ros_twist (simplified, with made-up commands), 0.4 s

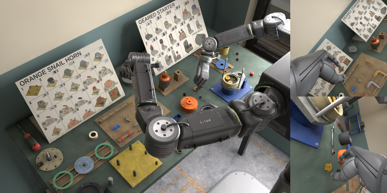R 487 -32 40, 25 36 -90, -82 57 0, 21, tips 12 16 104, 13 63 106, 6 36 63, -8 34 55, -18 33 50. L 533 324 271, 0 0 -100, -97 26 0, 14, tips 13 -21 104, 13 -58 106, 5 -37 62, -8 -34 55, -18 -33 49. Base. Camera -176 865 1164, 51 -43 -74, -66 -75 -1

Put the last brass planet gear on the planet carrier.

right_twist: {linear: {x: 0.003, y: -0.002, z: -0.063}, angular: {x: 0.00, y: 0.00, z: 0.00}}
right_gripper: {position: 0.021}
right_thumb: {thumb_x: 0.000, thumb_y: 0.000, thumb_z: 0.000}
right_index: {index_x: 0.000, index_y: 0.000, index_z: 0.000}
right_middle: {middle_x: 0.000, middle_y: 0.000, middle_z: 0.000}
right_ring: {ring_x: 0.000, ring_y: 0.000, ring_z: 0.000}
right_little: {little_x: 0.000, little_y: 0.000, little_z: 0.000}
left_twist: {linear: {x: 0.000, y: 0.000, z: 0.000}, angular: {x: 0.00, y: 0.00, z: 0.00}}
left_gripper: {position: 0.014}
left_thumb: {thumb_x: 0.000, thumb_y: 0.000, thumb_z: 0.000}
left_index: {index_x: 0.000, index_y: 0.000, index_z: 0.000}
left_middle: {middle_x: 0.000, middle_y: 0.000, middle_z: 0.000}
left_ring: {ring_x: 0.000, ring_y: 0.000, ring_z: 0.000}
left_little: {little_x: 0.000, little_y: 0.000, little_z: 0.000}
cmd_vel: {linear: {x: 0.000, y: 0.000}, angular: {z: 0.000}}
